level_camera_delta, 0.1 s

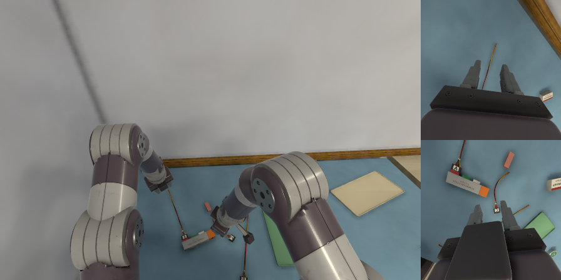R 35 700 379, -14 94 31, 54 -19 82, 43. L -200 692 544, -3 94 34, 84 -16 52, 44. Base. Camera 819, 0 63 78, 100 0 0

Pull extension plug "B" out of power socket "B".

R500500501500500500500 L500501501 B497499496
